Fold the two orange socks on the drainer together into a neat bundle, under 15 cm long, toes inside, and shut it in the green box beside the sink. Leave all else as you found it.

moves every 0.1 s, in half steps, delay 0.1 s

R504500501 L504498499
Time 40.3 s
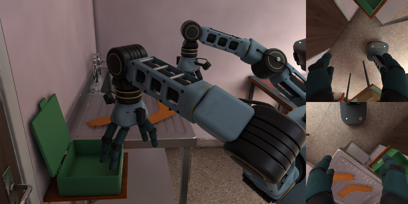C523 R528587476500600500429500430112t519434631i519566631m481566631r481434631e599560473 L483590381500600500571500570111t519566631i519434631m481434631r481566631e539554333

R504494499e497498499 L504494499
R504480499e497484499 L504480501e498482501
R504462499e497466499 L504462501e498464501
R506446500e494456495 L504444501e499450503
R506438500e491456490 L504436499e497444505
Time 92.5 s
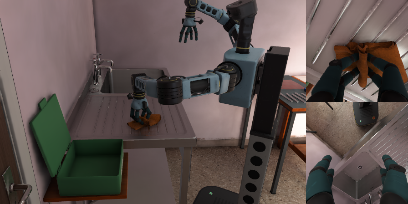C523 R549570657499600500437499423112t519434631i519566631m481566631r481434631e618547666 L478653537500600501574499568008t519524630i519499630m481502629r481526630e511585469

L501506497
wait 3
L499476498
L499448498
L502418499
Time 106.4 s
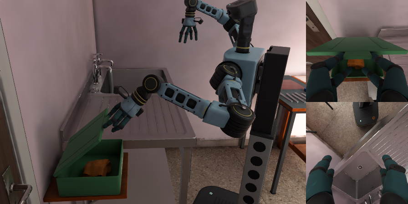C523 R549570656499600500437500423112t519434631i519566631m481566631r481434631e618546666 L459617459429571496495501600055t519537631i519465631m481480630r481520630e568599437

L559610501501500491500e561518508
L544602501501500491500e544510507
L534590500e530510508
L523572499502500493500
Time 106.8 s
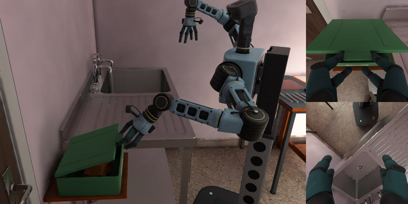C523 R549570657499600500437500423112t519434631i519566631m481566631r481434631e618547665 L469636460433574497495501600055t519537631i519465631m481480630r481520630e579602439

L516558499
L512544498501500496500
L510534499
L506526500
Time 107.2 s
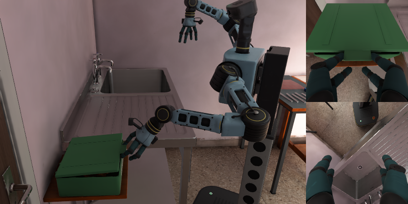C523 R549570656500600500437500423112t519434631i519566631m481566631r481434631e618547666 L472648460435576497496500600055t519537631i519465631m481480630r481520630e581603439

L506522500
hold
L504504501
hold
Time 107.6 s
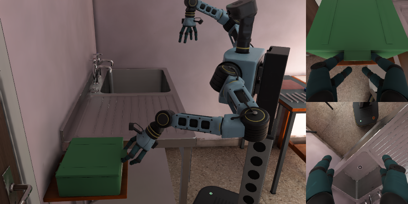C523 R549570656499600500437500423112t519434631i519566631m481566631r481434631e618547666 L472652460435576497496500600055t519537631i519465631m481480630r481520630e581603439

hold
Lt500494500i500506499
L506500500t500498500i500502500
L508500500t500501500i500499500m500499500r500501500
L510496499501500497500t500504500i500497500m500496500r500504500
L516480499500500494500t500505500i500495500m500494500r500506500
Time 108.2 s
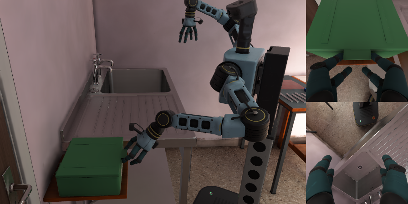C523 R549570656499600500437500423112t519434631i519566631m481566631r481434631e618547666 L473652460435576497496500600057t519537631i519464631m481480630r481520630e581603439

L523462501500500487500t500517500i500484500m500474502r500526502
L527448506501502483500i500486500m500473501r500527501
L525440513500504481500t499508500i500490500m500477501r500523501
L522426525499508475500t499500500m500487500
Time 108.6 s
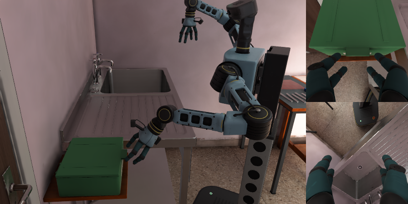C523 R549570656499600500437500423112t519434631i519566631m481566631r481434631e618547666 L476647460440580497496500600082t519551631i519453631m481463632r481538632e582600439

L519414534499512471500m500494500e455478489
L517406541501514468500r500503500e436478490
L515406541501516468500e427482493
L513420536500514473500
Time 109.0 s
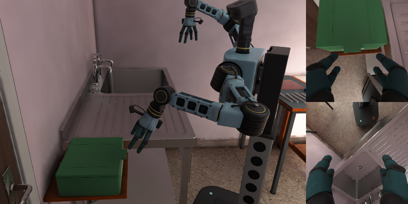C523 R549570656499600500437500423112t519434631i519566631m481566631r481434631e618547665 L480634465454589500502500600085t518551631i519449631m481450631r481549631e576596437

L510440526500510481500
L507464515499506490500
hold
hold
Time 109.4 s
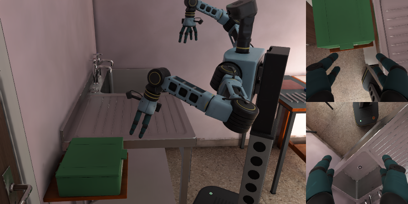C523 R549570656499600500437500423112t519434631i519566631m481566631r481434631e618547666 L482623470465594503508500600085t518551631i519449631m481450631r481550631e567593436

hold
hold
hold
hold
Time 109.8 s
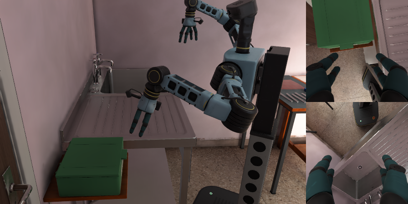C523 R549570656499600500437500423112t519434631i519566631m481566631r481434631e618547666 L482622470466594503509500600085t518551631i519449631m481450631r481550631e566593436

hold
L502498499
hold
hold
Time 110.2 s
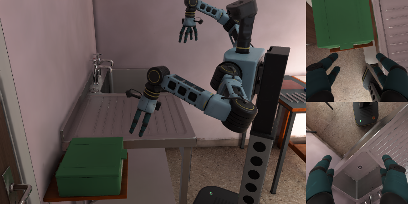C523 R549570656499600500437500423112t519434631i519566631m481566631r481434631e618547666 L482622470466594503509500600085t518551631i519449631m481450631r481550631e566593436

hold
hold
hold
hold
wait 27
done
